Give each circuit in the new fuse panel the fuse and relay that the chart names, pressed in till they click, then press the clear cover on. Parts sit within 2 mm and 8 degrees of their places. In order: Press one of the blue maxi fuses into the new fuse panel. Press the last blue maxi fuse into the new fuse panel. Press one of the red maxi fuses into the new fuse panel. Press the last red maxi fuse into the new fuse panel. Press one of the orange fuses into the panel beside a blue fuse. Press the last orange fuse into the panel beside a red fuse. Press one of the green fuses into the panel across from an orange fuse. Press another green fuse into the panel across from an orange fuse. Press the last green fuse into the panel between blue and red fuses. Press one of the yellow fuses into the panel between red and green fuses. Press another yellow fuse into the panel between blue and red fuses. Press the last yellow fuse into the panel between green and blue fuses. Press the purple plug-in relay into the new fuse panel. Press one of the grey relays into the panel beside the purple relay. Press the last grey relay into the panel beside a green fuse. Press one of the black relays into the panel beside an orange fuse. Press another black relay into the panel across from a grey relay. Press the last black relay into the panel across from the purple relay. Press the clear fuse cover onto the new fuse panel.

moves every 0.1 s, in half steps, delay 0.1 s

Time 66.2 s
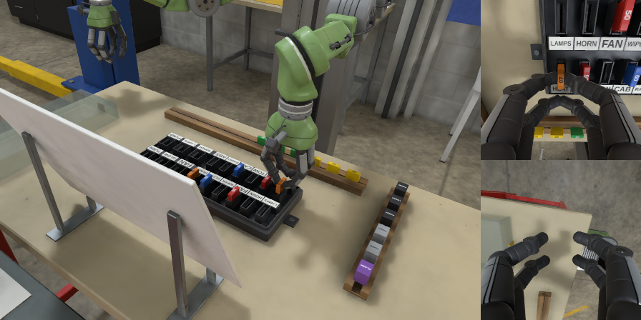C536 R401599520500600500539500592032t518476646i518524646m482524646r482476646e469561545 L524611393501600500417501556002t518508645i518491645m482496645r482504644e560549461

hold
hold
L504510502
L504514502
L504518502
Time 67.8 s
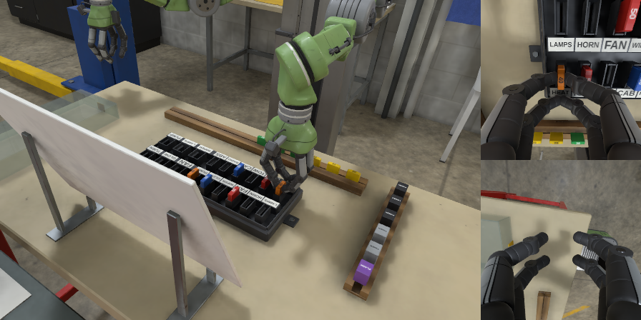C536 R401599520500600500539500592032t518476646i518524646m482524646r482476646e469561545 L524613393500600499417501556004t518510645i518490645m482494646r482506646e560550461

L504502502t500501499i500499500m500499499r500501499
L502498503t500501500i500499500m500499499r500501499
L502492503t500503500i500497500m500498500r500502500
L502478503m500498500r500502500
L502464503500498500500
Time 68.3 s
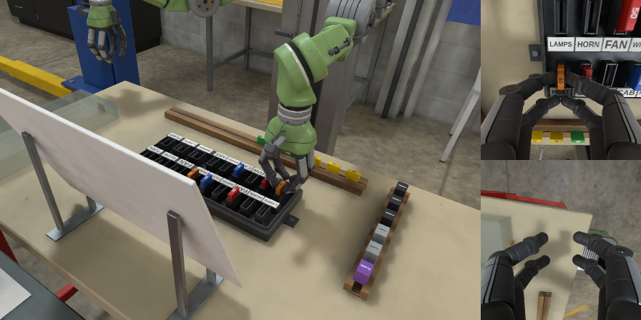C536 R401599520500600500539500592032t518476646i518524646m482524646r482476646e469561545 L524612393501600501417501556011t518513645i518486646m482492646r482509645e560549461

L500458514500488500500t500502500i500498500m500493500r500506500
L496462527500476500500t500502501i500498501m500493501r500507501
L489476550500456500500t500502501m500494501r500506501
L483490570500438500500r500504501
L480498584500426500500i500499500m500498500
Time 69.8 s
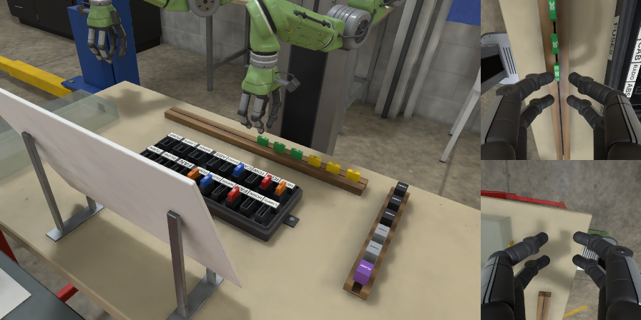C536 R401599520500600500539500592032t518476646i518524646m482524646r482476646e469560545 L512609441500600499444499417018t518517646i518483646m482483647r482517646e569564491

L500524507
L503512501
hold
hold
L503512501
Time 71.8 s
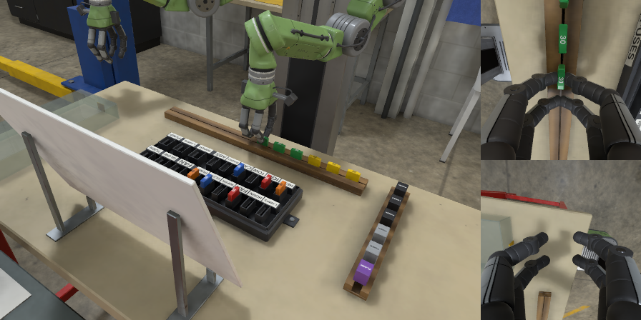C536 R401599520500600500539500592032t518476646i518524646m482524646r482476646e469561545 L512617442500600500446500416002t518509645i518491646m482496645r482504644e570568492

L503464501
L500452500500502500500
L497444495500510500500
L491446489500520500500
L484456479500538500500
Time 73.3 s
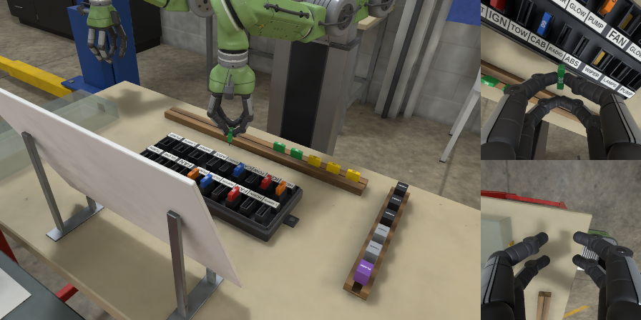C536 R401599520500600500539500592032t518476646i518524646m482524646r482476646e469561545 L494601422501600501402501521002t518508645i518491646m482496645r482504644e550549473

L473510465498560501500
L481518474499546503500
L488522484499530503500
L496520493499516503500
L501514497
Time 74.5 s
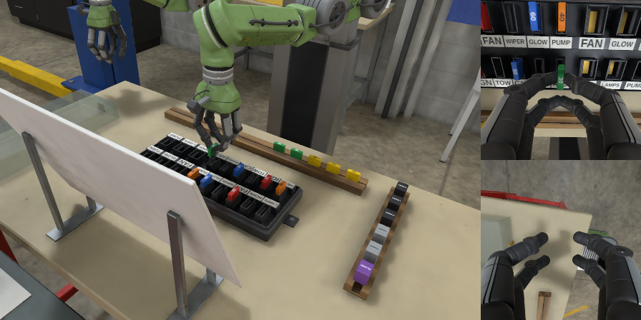C536 R400599520500600500539500592032t518476646i518524646m482524646r482476646e469561545 L488607416500600500416500555002t518508645i518491646m482496645r482504644e545548468

hold
L501500502495496496500
L501500502493494493500
L501506502496496493500
L502514503
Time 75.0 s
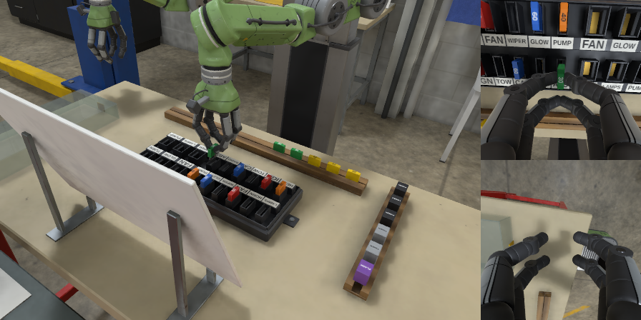C536 R401599520500600500539500592032t518476646i518524646m482524646r482476646e469561545 L488607416503600498415504552002t519508645i518491646m482496645r482504644e544548469

L504518502
L503516501
L504514500
L503514501
L504512502
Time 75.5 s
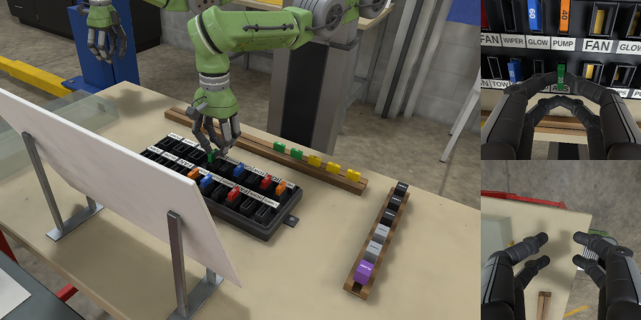C536 R401599520500600500539500592032t518476646i518524646m482524646r482476646e469561545 L488610416504600497415505552002t519508645i518491646m482496645r482504644e544549469

hold
hold
L503508501
L504512502
L504518502
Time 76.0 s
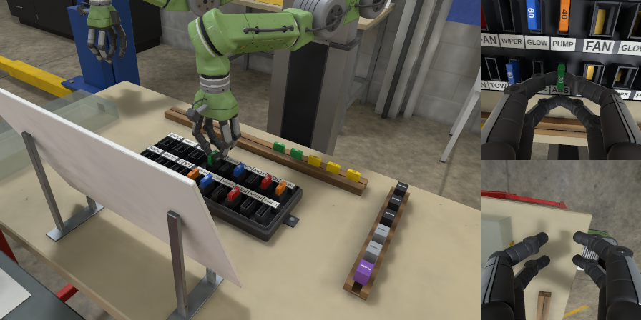C536 R400599520500600500539500592032t518476646i518524646m482524646r482476646e469561545 L488612416504600497415505552002t519508645i518491646m482496645r482504644e544550469

L504524502
L505530504
L504534502t500464472i500552452
L503530501
L504528502503500498500
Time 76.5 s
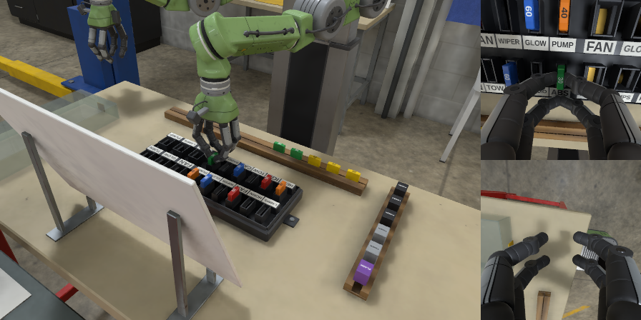C536 R401599520500600500539500592032t518476646i518524646m482524646r482476646e469561545 L488613416503600496415505552001t518508644i518491645m482496645r482504644e544551469

hold
hold
L506518501t500480488i500532481m500529480r500471481
L506508501t500501500i500501500m500501500r500499500
L504506502i500500501m500499500r500501500
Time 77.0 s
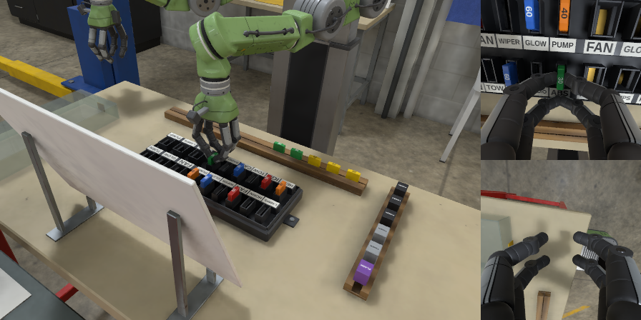C536 R401599520500600500539500592032t518476646i518524646m482524646r482476646e469561545 L488613416503600496415505552002t518509645i518491645m482495645r482504645e544551469

L504504502t500501500i500499501m500499500
L504498502t500501500i500499500m500499500r500501500
L505492504t500502499i500499499m500499499r500501499
L504478502t500502499i500498499m500498499r500502499
L504464502500498500500t500502500m500499500
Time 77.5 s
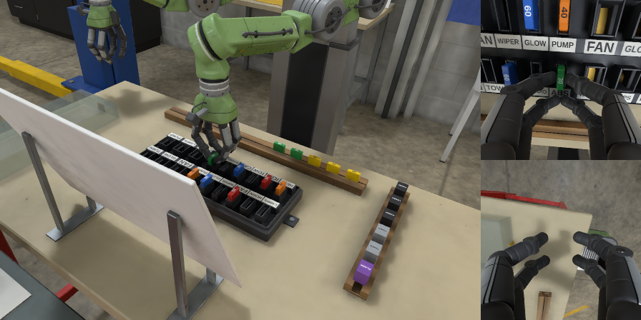C536 R400599520500600500539500592032t518476646i518524646m482524646r482476646e469561545 L488613416504600497415505552009t518512644i518487646m482492645r482507645e544550469

L510458505500490500500t500503502i500497501m500493501r500507501
L519462511500478500500i500497501m500493501r500507502
L536474519500456500500t500502502m500494501r500507502
L549490528498438501500t500502501
L558498534498428501500m500498500
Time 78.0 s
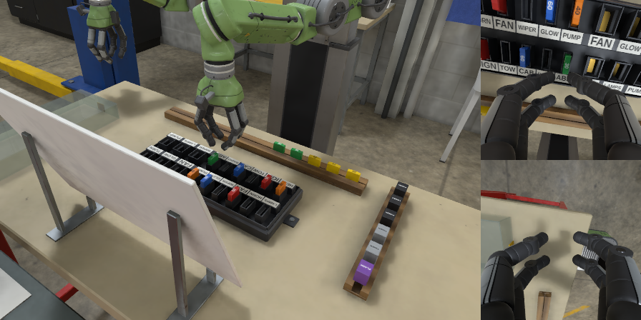C536 R400599520500600500539500592032t518476646i518524646m482524646r482476646e469560545 L492605418504600497407505537015t518515646i518484646m482485646r482515646e547549471

L560500535499422503500i500499500e545520533
L562500534501420502500m500499500
L560502535501420502500
L560502535501422502500
L560502535501422502500
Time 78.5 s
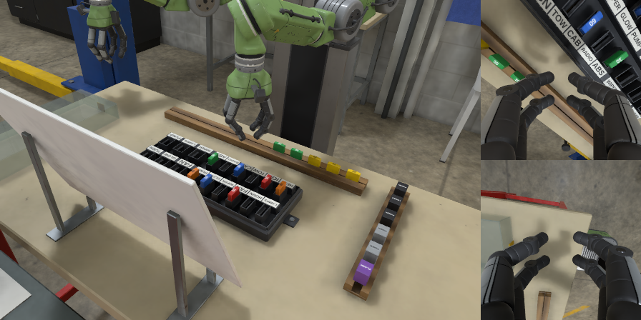C536 R401599520500600500539500592032t518476646i518524646m482524646r482476646e469560545 L506604427502600499404502471018t518517647i518483646m482483646r482516647e560555481

L560508535501422502500
L557518533501428502500
L542530525501446502500
L528534518500464500500
L515532509500482500500
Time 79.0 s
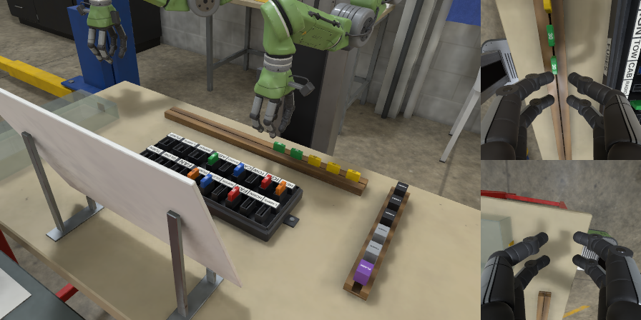C536 R401599520500600500539500592032t518476646i518524646m482524646r482476646e469560545 L520609435500600500442500419018t518517647i518483646m482483646r482516647e572563491

L507524503
hold
hold
L503500501
hold
L503502501
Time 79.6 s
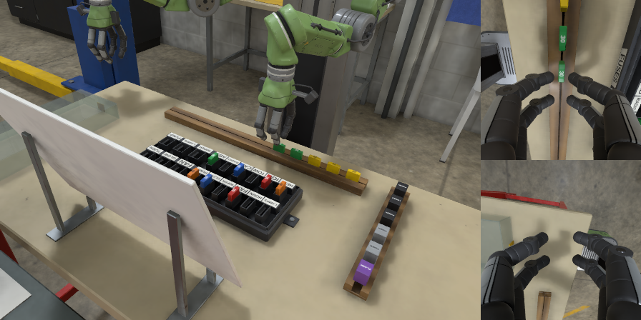C536 R401599520500600500539500592032t518476646i518524646m482524646r482476646e469560545 L521613436500600500446500416018t518517647i518483646m482483646r482516647e573565492

L503512501500502500500
L503522501t501497500i500502500m500502500r500497500
L503524501t501495500i500504500m500505500r500495500
L501518502t500495500i500504500r500495500
Lt500495500i500504500m500505500r500495500
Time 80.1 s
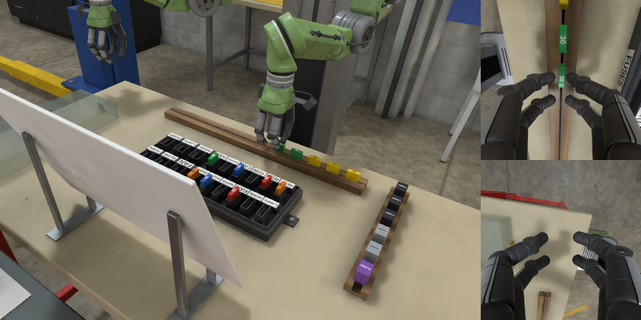C536 R401599520500600500539500592032t518476646i518524646m482524646r482476646e469560545 L521617436500600500445500416011t519512647i518486646m482487646r482513647e573567492

L503502501t500495500i500504500m500505500r500495500
L503500501t500495500i500505500m500505500r500495500
Lt500500499i500499500m500505500r500495500
Lm500505500r500496500
Lt500482491i500524488m500521488r500478488
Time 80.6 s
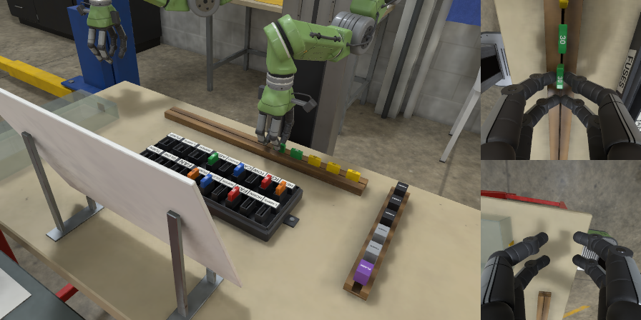C536 R401599520500600500539500592032t518476646i518524646m482524646r482476646e469560545 L521618436500600500445500416007t519510647i518487647m482493647r482507647e573567492

Lt500467480i500544470m500540469r500460468
Lt500460469i500553452m500548450r500451449
Lm500547452r500452451
L503496501m500547453
L503488501t500462470m500546454
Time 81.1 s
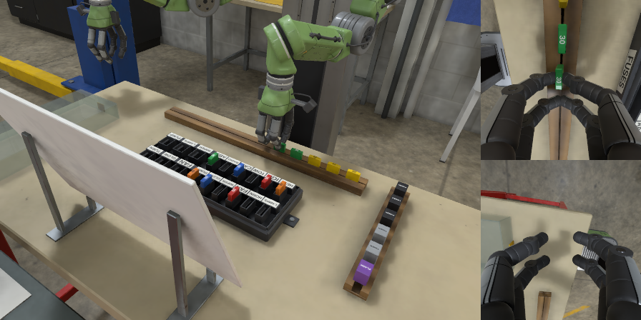C536 R401599520500600500539500592032t518476646i518524646m482524646r482476646e469560545 L521618436500600500445500416002t519506645i518489646m482496645r482504645e573567492

L503478501
L501464502
L502452499500502500500
L501444490502510499500
L498444475502520499500
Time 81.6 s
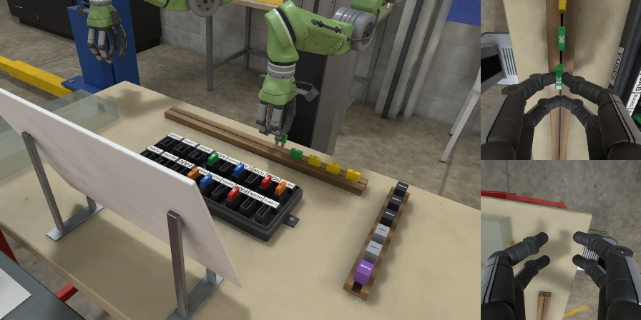C536 R401599520500600500539500592032t518476646i518524646m482524646r482476646e469560545 L521608435500600500443500418002t519506645i518489646m482496645r482504645e572563491

L496456453500536500500
L495470432500552500500
L493482419500562500500
L494492416500566500500
L494498416498568501500
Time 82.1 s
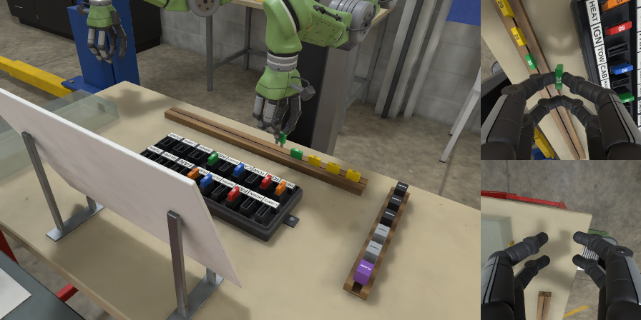C536 R400599520500600500539500592032t518476646i518524646m482524646r482476646e469560545 L519601418501600501413501451002t519506645i518489646m482496645r482504645e564554478

L493500414498568501500
L493498414498568501500
L493498414497568502500
L491500416497566502500
L492500417498566501500
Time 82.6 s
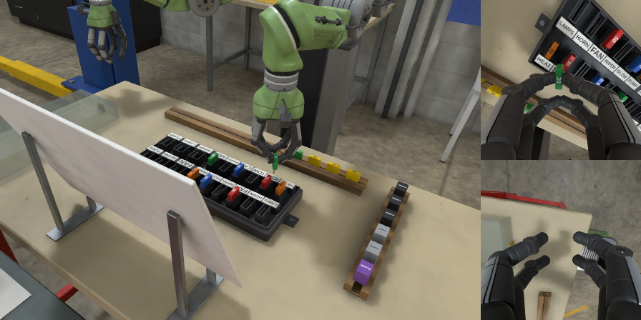C536 R401599520500600500539500592032t518476646i518524646m482524646r482476646e469560545 L517601396501600501400501509002t519506645i518489646m482496645r482504645e557546461

L493504419498566501500
L494510423498560504500
L494518442498546504500
L498520463497530502500
L499520484497516502500e496508486
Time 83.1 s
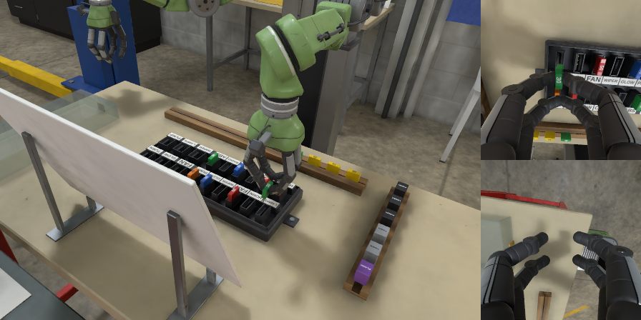C536 R401599519500600500539500592032t518476646i518524646m482524646r482476646e469560545 L515604379501600501415500552002t519506645i518489646m482496645r482504645e552539447

L500516496e498516497
L501508502498500501500e499516498
hold
hold
hold
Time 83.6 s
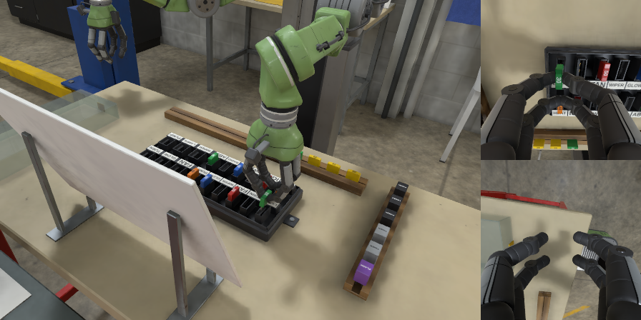C536 R401599520500600500539500592032t518476646i518524646m482524646r482476646e469561545 L515606378500600500416500554002t519506645i518489646m482496645r482504645e552542446

hold
hold
hold
L502498503
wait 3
L499498503495502492500
L496500505491502487500
L497508507494502490500
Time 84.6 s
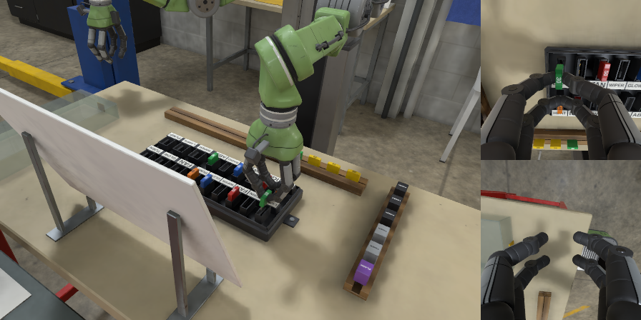C536 R401599520500600500539500592032t518476646i518524646m482524646r482476646e469561545 L515607378502600499416502555002t519506645i518489646m482496645r482504645e551542447

L502516503
L503518501499500498500
L503514501
L502514503
L501514502
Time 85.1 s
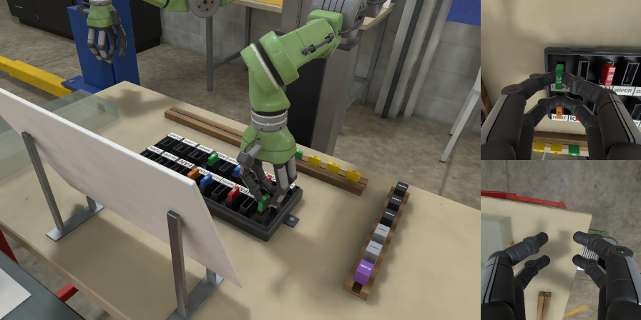C536 R401599520500600500539500592032t518476646i518524646m482524646r482476646e469561545 L514610379507600496417508555002t519506645i518489646m482496645r482504645e550543448

hold
L502508503t500463471i500553451
hold
hold
L504508502
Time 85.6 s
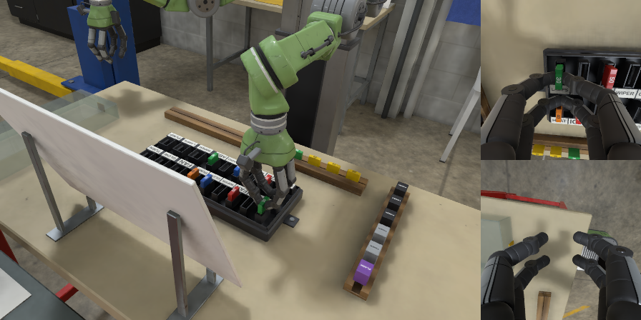C536 R401599520500600500539500592032t518476646i518524646m482524646r482476646e469561545 L514611378507600495417508555002t519506645i518489646m482496645r482504645e550544448

L504510502
L503518505
L503524505
L505530504i500552452
L505534504
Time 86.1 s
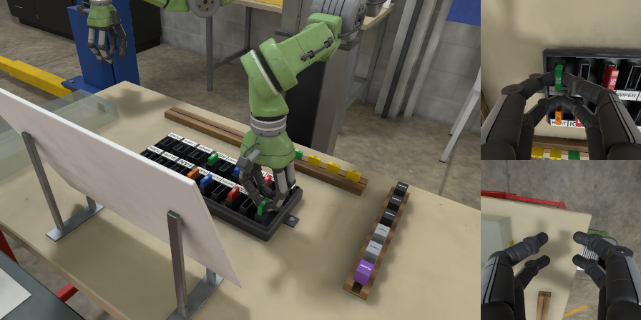C536 R401599520500600500539500592032t518476646i518524646m482524646r482476646e469561545 L514612378506600494417509555001t519506645i518488646m482496645r482504645e550545448

hold
Lt500463470i500552454
hold
hold
L504516502t500479488i500532482m500529481r500470480
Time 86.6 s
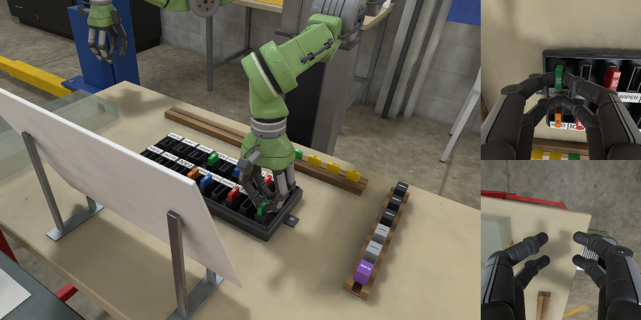C536 R401599520500600500539500592032t518476646i518524646m482524646r482476646e469561545 L514613378506600493417509555001t519506645i518488645m482496645r482504645e550545448

L505508504t500500501i500501500m500501500r500499500
L504504502t500501500i500500501m500499500r500501500
L504502502t500501500i500499500r500501500
L505498504t500502499m500500499r500501499
L505492504t500502499i500499499m500499499r500502500
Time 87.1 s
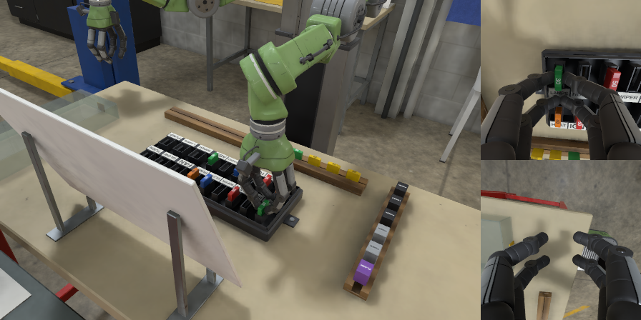C536 R400599519500600500539500592032t518476646i518524646m482524646r482476646e469561545 L514614378507600495417508555007t519508645i518485646m482493646r482506646e549545448

L502478503t500506500i500496499m500494500r500508500
L503464505500498500500t500505501i500496500m500494501r500506501
L507458515500490500500t500505502i500496501m500493502r500507501
L511460528498478501500t500503501i500499501m500495501r500505501
L518474550498456501500i500501500
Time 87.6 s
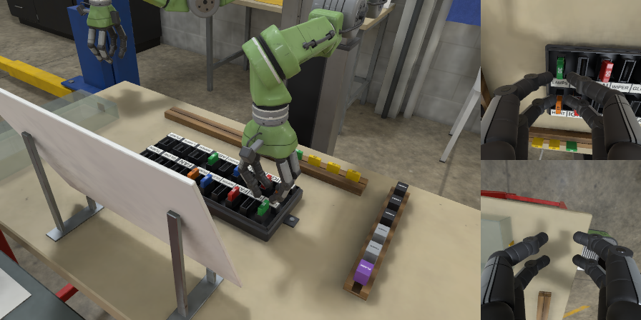C536 R401599520500600500539500592032t518476646i518524646m482524646r482476646e469561545 L515607380507600496414508551018t519515646i518481646m482486646r482514646e550543449

L525490572499436503500i500502500m500498500
L532498587499424503500t500501500
L532500591499420503500
L533502593499418503500
L532502591500418504500
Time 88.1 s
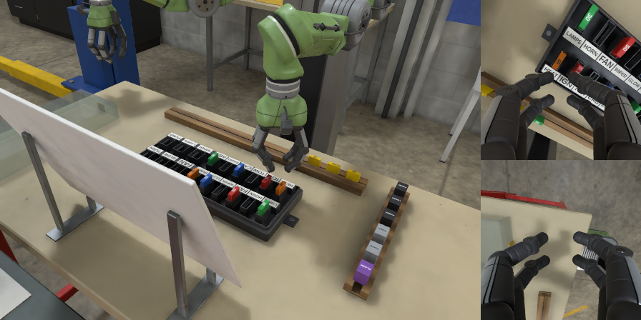C536 R401599520500600500539500592032t518476646i518524646m482524646r482476646e469561545 L522604402505600497401505487018t519517646i518483646m482483647r482517647e560553468

L532500591500418504500
L532502591502420503500
L531510589503422505500
L530518583503426505500
L524528563502442503500
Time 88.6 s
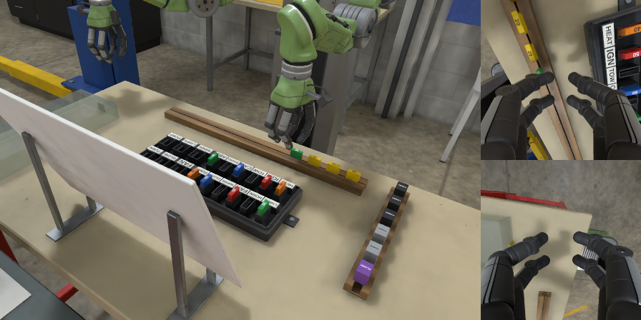C536 R401599520500600500539500592032t518476646i518524646m482524646r482476646e469561545 L529606424501600499432500427018t519517646i518483646m482483647r482517647e571562487

L517534541502462503500
L509534521503482501500
L504524507
L501512502
hold
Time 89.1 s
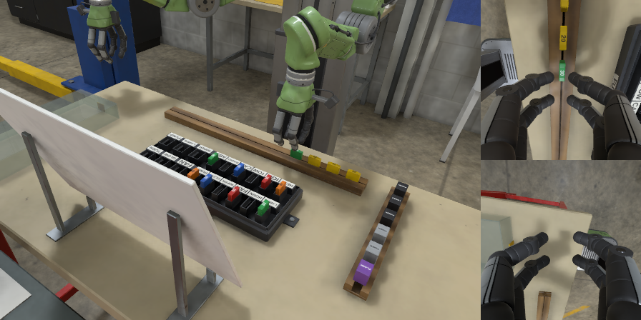C536 R401599520500600500539500592032t518476646i518524646m482524646r482476646e469561545 L531612430500600500446500416018t519517646i518483646m482483647r482517647e574566491

L503500501
hold
hold
hold
hold
L502500499
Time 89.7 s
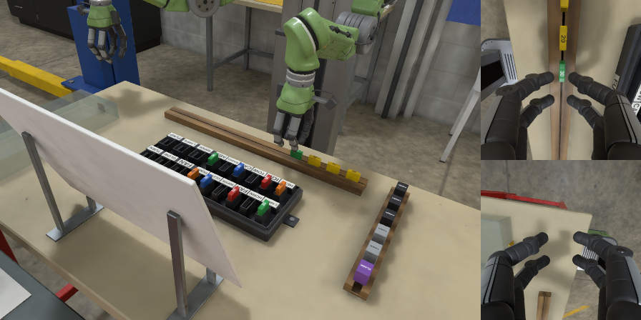C536 R401599520500600500539500592032t518476646i518524646m482524646r482476646e469561545 L531613430500600500446500416018t519517646i518483646m482483647r482517647e574567491

hold
hold
hold
L501512502
L501522502t500498500i500502500m500503500r500497500
L503524501498500501500t500496500i500504500m500505500r500494500
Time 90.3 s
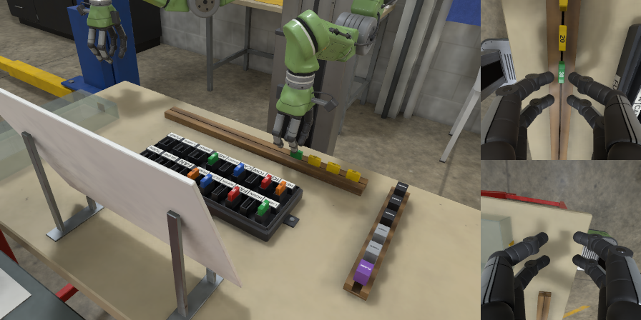C536 R401599520500600500539500592032t518476646i518524646m482524646r482476646e469561545 L531614430501600500445501416018t519517646i518483646m482483647r482517647e574567491

L503518501t500496500i500504500m500505500
L503510501t500496500i500504500m500505500r500494500
Lt500496500i500504500m500505500r500494500
Lt500496500i500504500m500505500r500494500
Lt500501500i500500501m500505500r500495500
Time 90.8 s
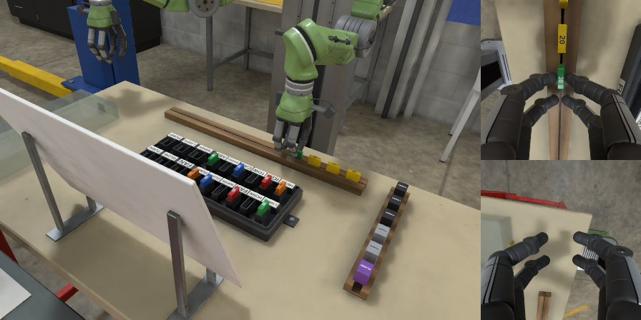C536 R401599520500600500539500592032t518476646i518524646m482524646r482476646e469561545 L531618429500600500445500416007t519511647i518488647m482491647r482508647e575569492

Lt500493497i500511495m500511495r500489495
Lt500476487i500534480m500532479r500468478
Lt500464474i500548459m500546458r500454456
Lt500461470i500550453m500548452r500452450
Li500550453r500452451
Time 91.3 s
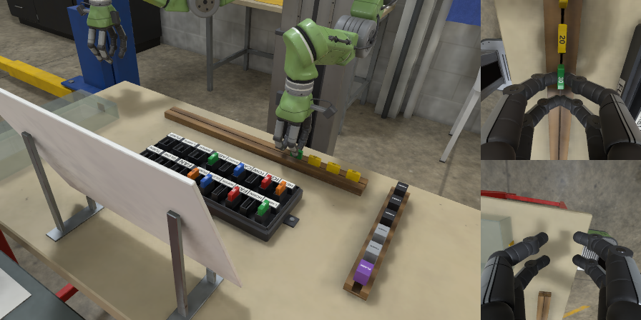C536 R401599520500600500539500592032t518476646i518524646m482524646r482476646e469561545 L531618429500600500445500416002t519508645i518490646m482495645r482504645e575569492

Lr500452452
L501490502t500463472
L501478502
L503462501
L503450501
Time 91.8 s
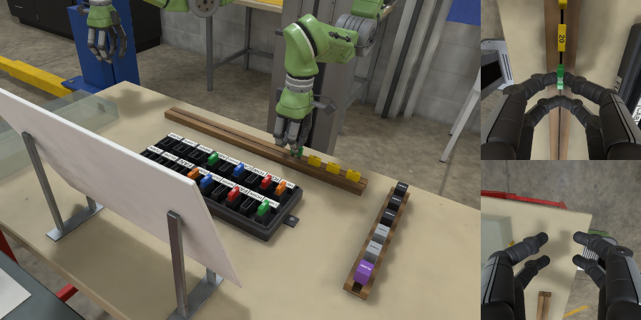C536 R401599520500600500539500592032t518476646i518524646m482524646r482476646e469561545 L531615429500600500445500416002t519508645i518490646m482495645r482504645e575568492

L497444495500508500500
L492446488502520499500
L483458478502538499500
L478470469500554500500
L472484463500562500500
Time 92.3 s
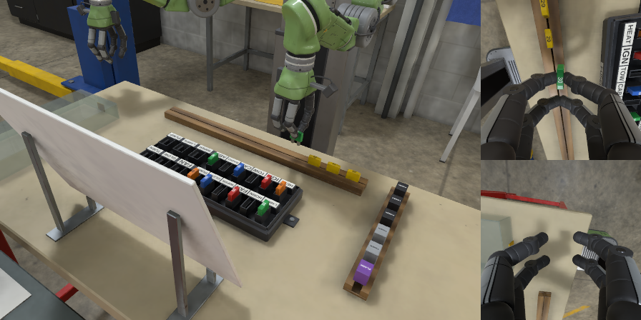C536 R401599520500600500539500592032t518476646i518524646m482524646r482476646e469561545 L528602426500600500430500428002t519508645i518490646m482495645r482504645e572561488

L471492459500566500500
L471498459501566502500
L472498461499568503500
L471498462498568501500
L471498462498568501500
